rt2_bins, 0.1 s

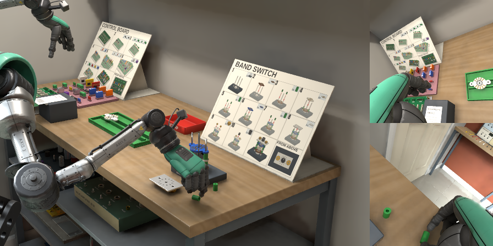R 186 -695 873, 17 -4 -99, -22 -98 0, 10, tips 14 29 124, 16 65 126, 6 44 68, -10 41 60, -21 40 54. L 506 -67 1127, 0 0 -100, -100 0 0, 96, tips 15 12 123, 21 -106 124, 4 -106 125, -13 -107 122, -28 -104 102. Base. Camera -989 -1151 1525, 87 36 -34, 39 -92 1

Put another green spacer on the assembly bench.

0 128 128 131 126 130 146 206 128 127 128 128 129 128 128 128 130 128 128 129 128 128 129 128 128 128 128 128 128 0 128 128 128 128 128 128 128 128 128 128 128 128 128 128 128 128 128 128
